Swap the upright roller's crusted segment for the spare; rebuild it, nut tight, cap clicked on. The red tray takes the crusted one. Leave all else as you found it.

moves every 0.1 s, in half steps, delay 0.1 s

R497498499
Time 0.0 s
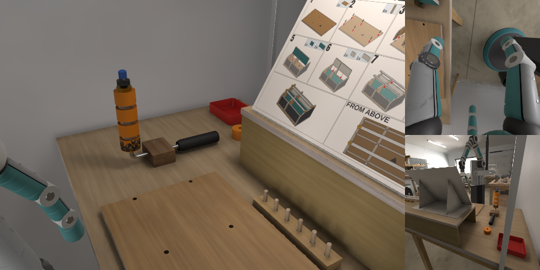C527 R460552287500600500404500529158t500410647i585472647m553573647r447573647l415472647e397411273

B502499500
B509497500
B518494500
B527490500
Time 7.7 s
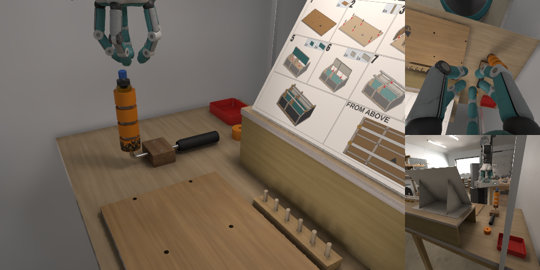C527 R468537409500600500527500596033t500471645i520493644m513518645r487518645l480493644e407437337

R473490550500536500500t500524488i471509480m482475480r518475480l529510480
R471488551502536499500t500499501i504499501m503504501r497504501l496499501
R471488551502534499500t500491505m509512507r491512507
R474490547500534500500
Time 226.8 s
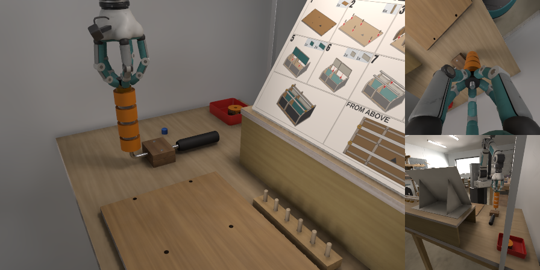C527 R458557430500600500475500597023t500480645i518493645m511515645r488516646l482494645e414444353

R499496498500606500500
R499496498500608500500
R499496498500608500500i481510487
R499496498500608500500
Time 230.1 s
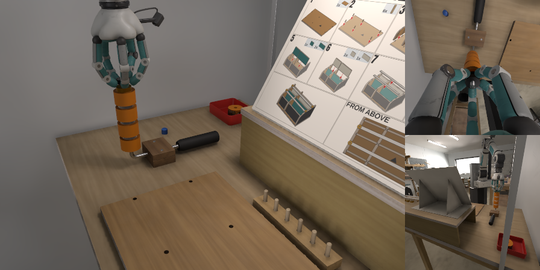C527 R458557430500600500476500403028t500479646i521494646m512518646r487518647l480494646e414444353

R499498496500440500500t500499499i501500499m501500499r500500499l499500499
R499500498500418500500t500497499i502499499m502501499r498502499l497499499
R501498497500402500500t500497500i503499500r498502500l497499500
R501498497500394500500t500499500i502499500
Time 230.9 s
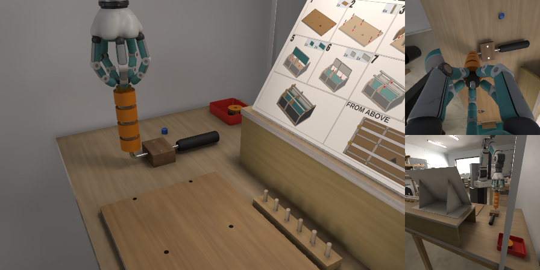C527 R458557430500600500591500458034t500475646i524492646m515520646r485520646l476492646e414444353

R501498497500394500500
R501498497500394500500i501500500r500501500l499500500
R501498497500392500500
R499498498498392501500
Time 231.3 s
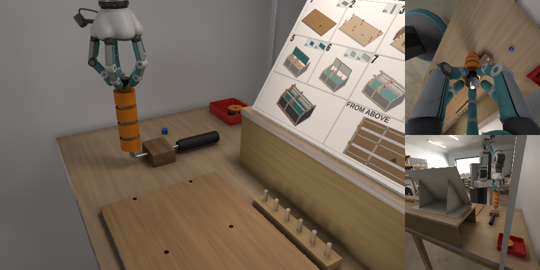C527 R458557430500600500593499536036t500474646i525492646m515521646r485521646l475492646e414444352

R499498498498394501500
R499498498500394500500
R501498497500392500500
R501498496500392500500
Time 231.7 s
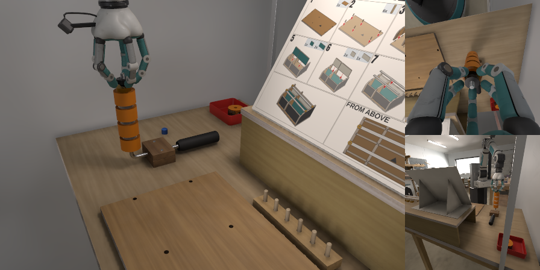C527 R458557430500600500539500592036t500474646i525492646m515521646r485521646l475492646e414444352

R501500497500394500500
R499498498500394500500
R499498498500392500500
R499498498500392500500
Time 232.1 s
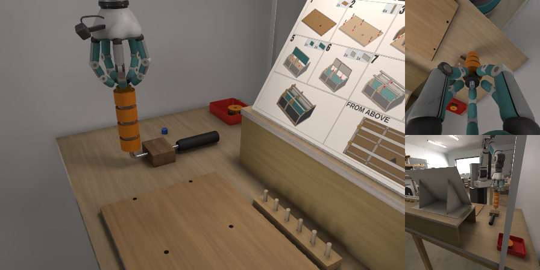C527 R458557430500600500461500592036t500474646i525492646m515521646r485521646l475492646e414444352

R501498497500394500500
R501498497500394500500
R499498498500392500500
R499500498500392500500
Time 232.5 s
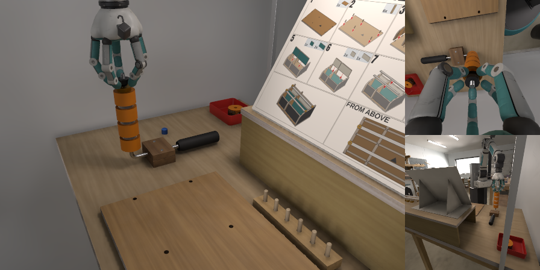C527 R458557430500600500407500537036t500474646i525492646m515521646r485521646l475492646e414444352

R499500498500394500500i499500500m499499500r501499500l501500500
R501498497500394500500t500504500i496501500m498497500r503496500l504501500
R501498497500396500500
R501498497500410500500i495501500m497496500r503496500l504501500
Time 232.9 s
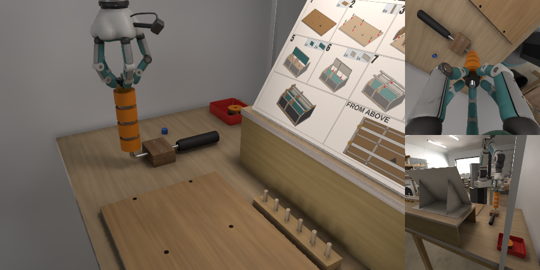C527 R458557430500600500408500460031t500477646i523492647m514519646r487519647l477493646e414444353

R499498498500428500500t500504500i495502500m497496500r502497500l504501500
R499498498500450500500t500502499i496502498m498497498r503496498l504501498
R499498498500472500500t500508496i488504493m493490493r508489493l512504493
R499498498500496500500t500514492i480506487m489483487r512483487l519507488
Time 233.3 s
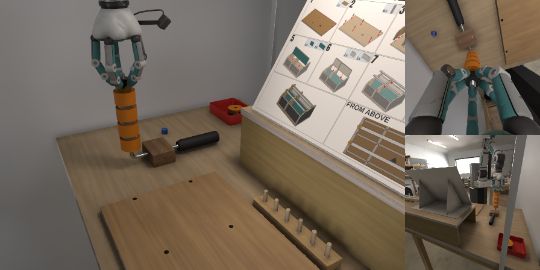C527 R458557430500600500431500428025t500479646i520494646m511517646r489516646l481493645e414444353

R501498497500516500500t500513493i482505489m491484490r510486490l516506490
R501496497502538499500t500509495i486503492m494488493r507490493l512505493
R501496497502560499500
R501496497500582500500
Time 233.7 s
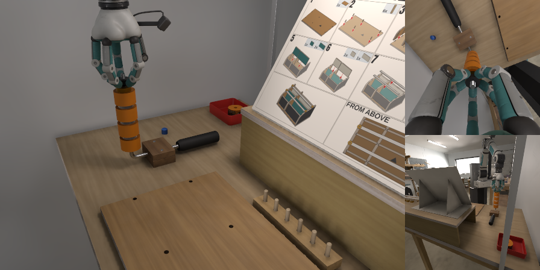C527 R458557430500600500415500448023t500479645i519493645m511516645r490515645l482494645e414444352

R501496497500598500500l511505494
R501496497500606500500t500510495i485505492m493487493r507488493l512505493
R501496496500608500500t500512494i483505490m492485491r508486491l515505492
R501496496500608500500t500514492i481506488m490484489r509484489l517506489
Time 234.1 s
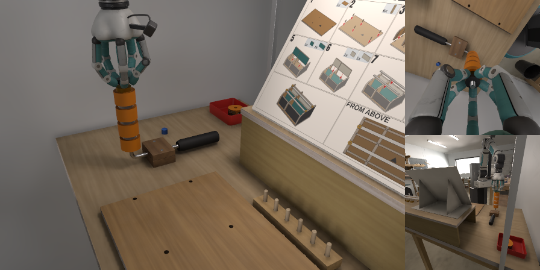C527 R458557430500600500402500521023t500479645i519494645m511516645r490515645l482494645e414444353

R499496496500608500500i480506487m490483488r510484488l518506489
R499496496500606500500i480506488r510484489
R499496496500606500500
R499496496500608500500
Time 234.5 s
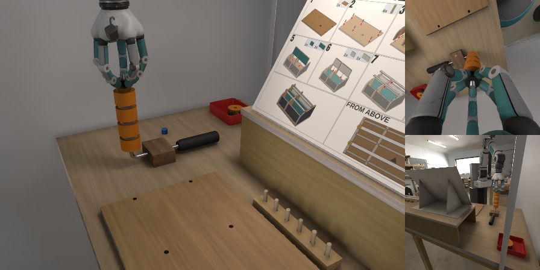C527 R458557430500600500447500585023t500480645i519494645m511516645r490515645l482494645e414444353

R499496496500608500500
R499496496500608500500
R499496496500608500500
R497496497500606500500t500514492m491482489
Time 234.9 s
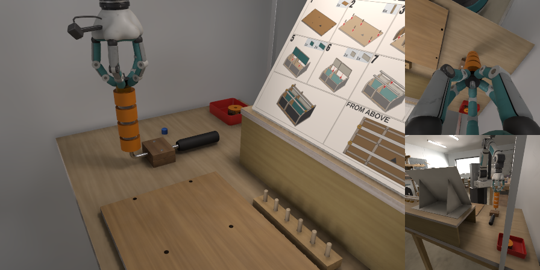C527 R458558430500600500525500597023t500480645i519494645m511516645r490515645l482494645e414444353

R497496497500606500500
R497496497502608499500
R497496497502608499500
R497496499501606502500
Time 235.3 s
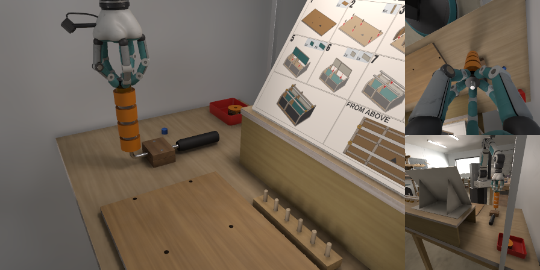C527 R458558429501600500587499550023t500480645i519494645m511516645r490515645l482494645e414444352

R497496499501606502500
R497496499500608500500
R497496499500608500500m492481488r509483489
R497496499500608500500
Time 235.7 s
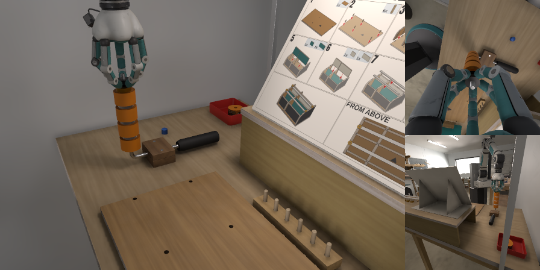C527 R458558429500600500596500473023t500480645i519494645m511516645r490515645l482494645e414444353

R497496499500608500500
R498496501502606499500
R498496501502606499500
R500496500500608500500
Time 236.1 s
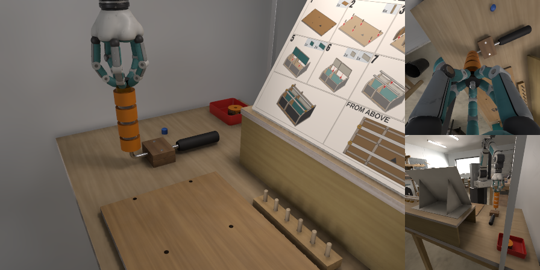C527 R458558429500600500548500412023t500480645i519494645m512516645r490515645l482494645e414444353

R500496500500604500500
R500496500500590500500
R500496500500572500500
R500496500500550500500
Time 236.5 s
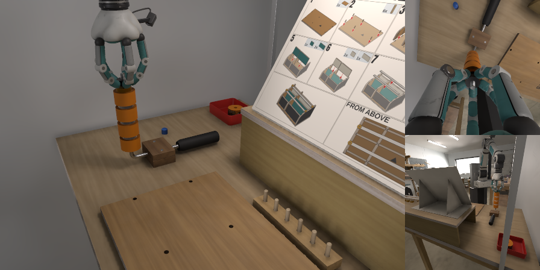C527 R458558429500600500483500402023t500480645i519494645m512516645r490515645l482494645e414445353

R499496498502530499500
R499496498502514499500
hold
Rt500510495i486504492m496487493r503489495l510504495
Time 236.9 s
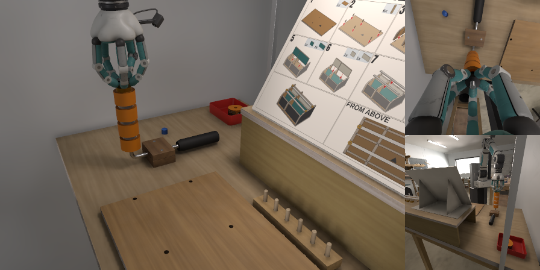C527 R458558429500600500469500405023t500480645i519493645m512516645r490515645l482494645e414444353

hold
R502496499500500500500t500508496i489503494m496490495r503492496l508503496
R502496499500502500500t500503498i496501498m499496498r501497498l503501498
Rt500500499i499500500m500499500r501500500l500500499
R501496497500492500500t500499500i501500500m500500499r500500499
R501496497500478500500l500499500
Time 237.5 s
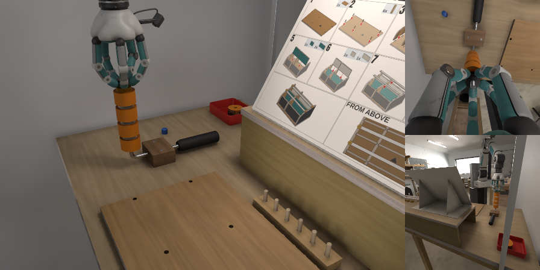C527 R458558429500600500469500405026t500478645i520493646m512517646r489517646l481494645e414444353

R499498498500458500500t500499500i501500499m501500499r499500499l499500500
R499498498500438500500t500498500i501499500m501500500r499501500l499500500
R501498497500418500500t500499500i501499500m501500500
R501498497500402500500r500501500
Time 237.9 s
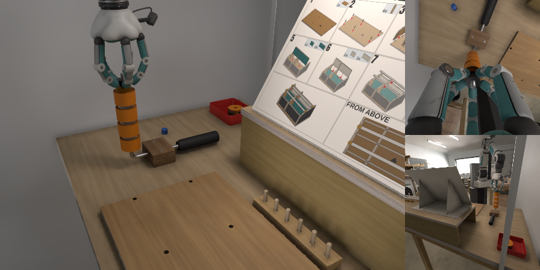C527 R458557430500600500505500400029t500477645i522493646m513518645r488517645l480493645e414444353

R501498497500394500500
R499498498500392500500r501500499
R499500498500394500500
R499500498500394500500
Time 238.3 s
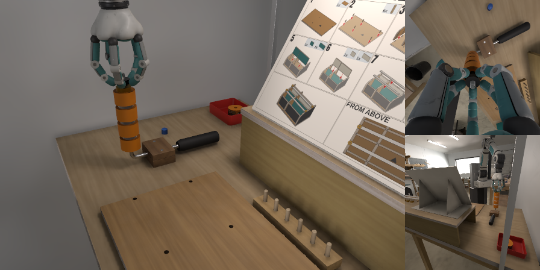C527 R458557430500600500574500433030t500477645i522493646m514518645r488518645l479493645e414444353

R501498497501392502500r501499500
R501498497501392502500
R501498497500394500500
R499498498500394500500
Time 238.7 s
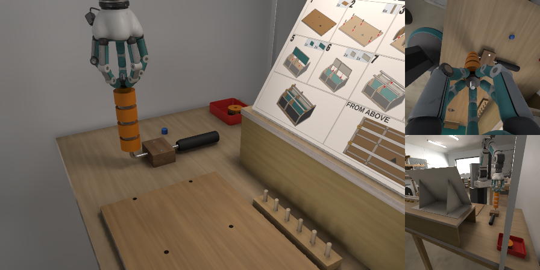C527 R458557429500600500600500507030t500477645i522493646m514519645r488518645l479493645e414444353

R499498498500392500500
R499500498500392500500
R499498498500394500500r501499499
R499498498500394500500
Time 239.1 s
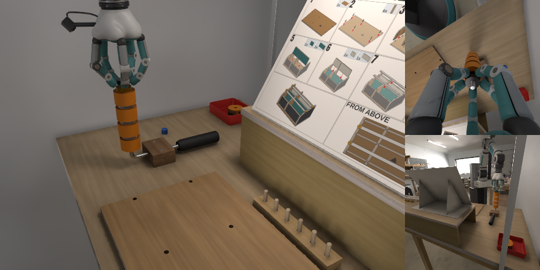C527 R458557429500600500565500576030t500477645i522493646m514519645r487518645l479493645e414444353

R499498498500392500500
R499498498500392500500r502499499
R499498498500394500500
R499498498500394500500
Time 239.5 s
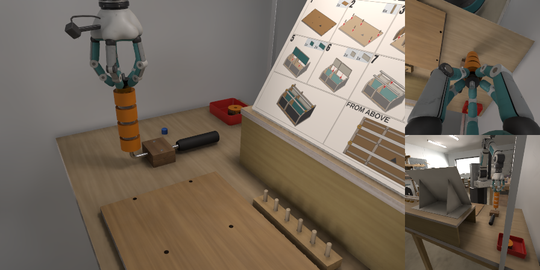C527 R458557430500600500491500600030t500477645i522493646m514519645r488518645l479492645e414444353

R499500498500392500500
R501498497500392500500
R501498497500394500500r500499500
R499498498500394500500r500499500l501501499
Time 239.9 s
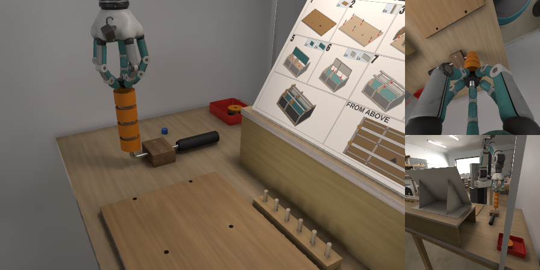C527 R458557430500600500422500563029t500477645i522493646m514519645r488518645l479493645e414444353

R499498496500392500500r501500500
R501498497500392500500t500499502i500500501m500501502r498501502l498500502
R501498497500394500500t500502501i497501501m499498501r500499502l497499502
R499498498500396500500t500503501m498498501
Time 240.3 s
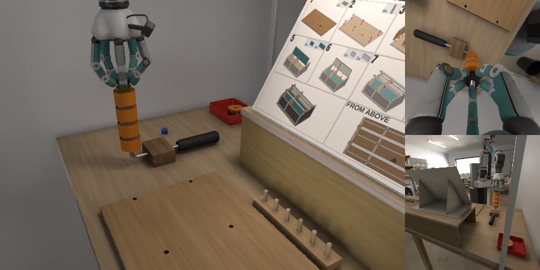C527 R458557430500600500401500488031t500476646i522492646m514519646r487518646l478493646e414444353

R499498498500410500500t500501500i499500500m499499500r500499500l501500500
R499498498500428500500t500507496i491503495m494492495r505492495l510504495
R499498498502450499500t500513493i483506490m490485490r510486490l519507490
R501498497502472499500t500516491i477507486m487481486r514482486l522508487
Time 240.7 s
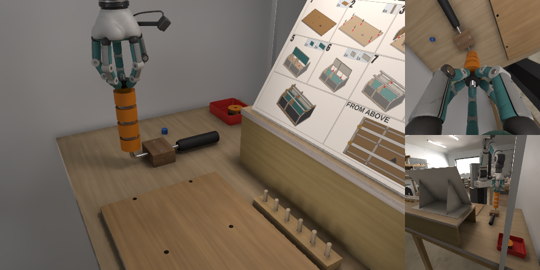C527 R458557429500600499426500433024t500479646i520494646m512517646r488515646l480493645e414444353

R501498497500496500500t500510495i485504491m492488492r509489492l513504493
R499496498500516500500i485503492r509490493
R499496498500538500500i485502492m492489493
R501498497500560500500i485503492r509490493
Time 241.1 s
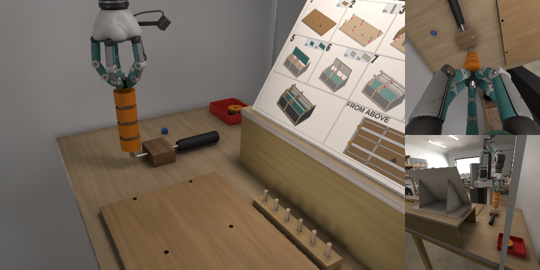C527 R458558429500600500425500434023t500480645i519494646m512516645r489515645l481494645e414444353

R501498497500582500500
R501496497500598500500
R501498497500606500500t500510495i484504491m490488492r510489492l515503493
R499498498502608499500t500512493i482504489m489486490r511487490l517503491
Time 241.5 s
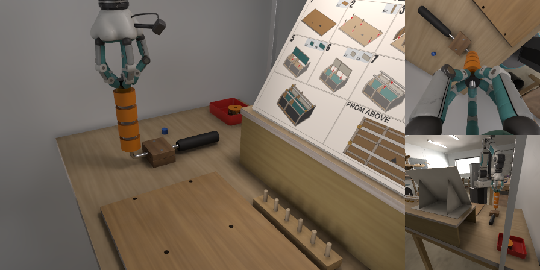C527 R458558430500600500400500491023t500480645i519494646m512516645r489515645l481494645e414445353

R499496498502608499500t500514493i480505488m487485489r512485489l519504490
R501498496500608500500t500514492i479505487m487484488r513484488l520504488
R501498496500608500500r513485488
R499496496500606500500
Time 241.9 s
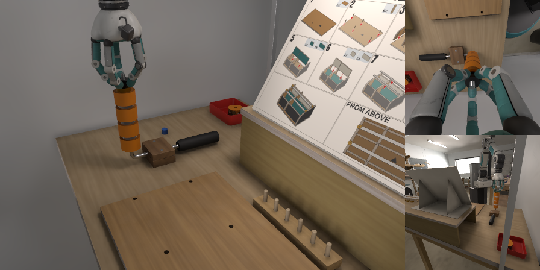C527 R458558430500600500425500566022t500480645i519495645m511516645r489514645l481494645e414444353

R499496496501606502500
R499498496501608502500
R499496496500608500500
R499496496500606500500
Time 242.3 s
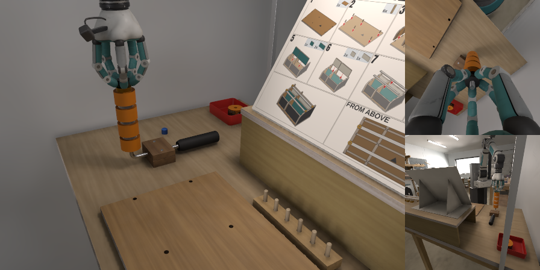C527 R458558430500600500495500600022t500480645i519495645m511516645r489515645l481494645e414444353

R499496496500606500500
R499496496500608500500
R497498497500608500500
R497496497500608500500i479503487r514485488l521504488
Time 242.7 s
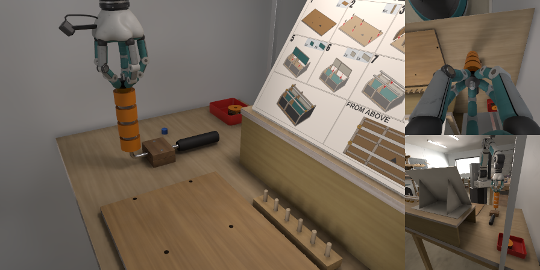C527 R458558430500600500568500574022t500480645i519495645m511516645r489515645l481494645e414444353

R497496497500608500500
R497498499500606500500
R497496499502606499500
R497496499502608499500
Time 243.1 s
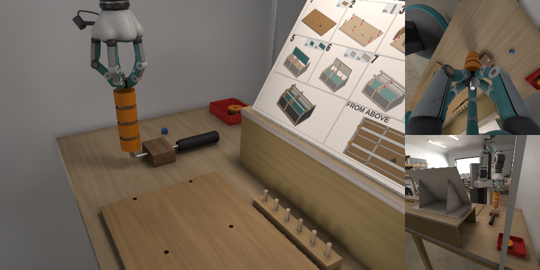C527 R458558429500600499600500503022t500480645i519494645m511516645r489515645l481494645e414444353

R497496499501608502500
R497496499501606502500
R497496499500606500500
R497496499499608498500
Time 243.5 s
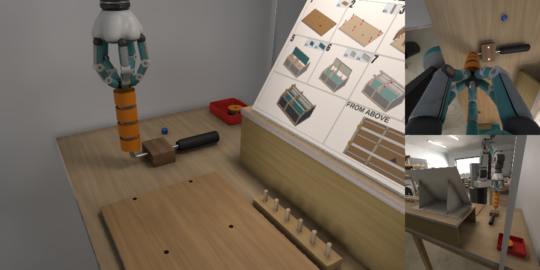C527 R458558429500600500572500430022t500480645i519494645m512516645r489515645l481494645e414445353

R497496499502608499500
R497496499502604499500
R500496500500590500500m486485488l521503488
R500496500500572500500
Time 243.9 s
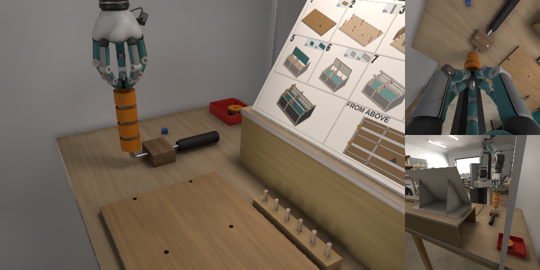C527 R458558429500600500502500400022t500480645i519494645m512515645r490515645l481494645e414445353

R500496500500550500500
R500496500500530500500
R500496500500514500500
hold
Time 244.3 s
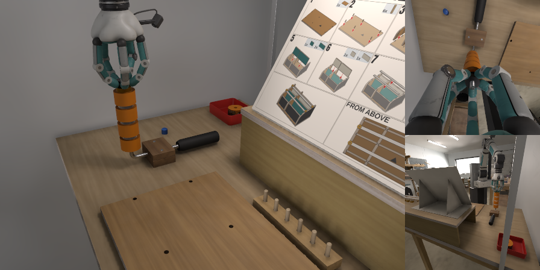C527 R458558429500600500470499405022t500480645i519494645m512516645r489515645l481494645e414445353

hold
R499496498502502499500t500511495i483502491m489488492r511489492l516502492
Rt500504499i494501498m496496498r504496498l506501498
R500496500500490500500t500499500i501500500m500501500r499500500l499500500
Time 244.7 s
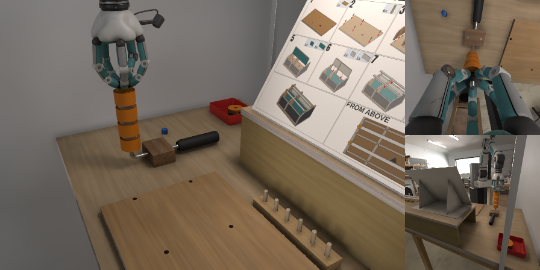C527 R458558429500600500468500405023t500480646i519494645m512516645r489515645l481494645e414444353

R500498500500476500500
R499498498500458500500t500499499m500500499r500501499
R501498497500440500500i500499499m501500499l499500499
R501498497500418500500t500498499i501498499m502501499r500502499l498499499
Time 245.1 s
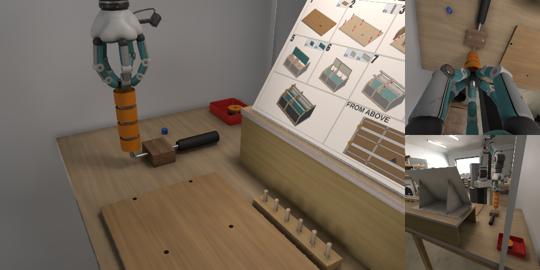C527 R458558429500600500490500400027t500478645i522495646m512518646r487516645l480494645e414444353

R499500498500404500500t500498500l498499500
R499498498500398500500r501501499
R501498497500396500500
R501498497500396500500
